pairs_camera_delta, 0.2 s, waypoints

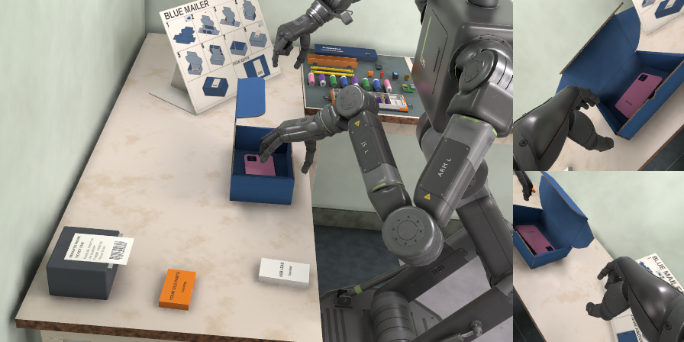R 82 -294 1722, -24 85 48, -88 1 -47, 34, tips 15 13 124, 15 80 125, 6 44 75, -10 40 66, -22 40 59. L 67 -23 1422, -24 80 54, 93 35 -11, 77, tips 15 -1 125, 21 -93 126, 4 -94 126, -13 -94 122, -27 -95 107. Base. Camera 1694, 9 -83 -55

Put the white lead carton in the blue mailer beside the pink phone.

R: position x=+0 y=+0 z=+0 rotation rx=+0.1 ry=+0.0 rz=+0.1 grip=-1 thumb thumb_x=+0 thumb_y=-1 thumb_z=+0 index index_x=+0 index_y=+0 index_z=+0 middle middle_x=+0 middle_y=+0 middle_z=+0 ring ring_x=+0 ring_y=+0 ring_z=+0 little little_x=+0 little_y=+0 little_z=+0 | L: position x=+11 y=+31 z=-42 rotation rx=-2.8 ry=+8.4 rz=+0.5 grip=+1 thumb thumb_x=+0 thumb_y=+1 thumb_z=+0 index index_x=+0 index_y=+0 index_z=+0 middle middle_x=+0 middle_y=+0 middle_z=+0 ring ring_x=+0 ring_y=+0 ring_z=+0 little little_x=+0 little_y=+0 little_z=+0 | base forward=+0 left=+0 turn_left=+0.0
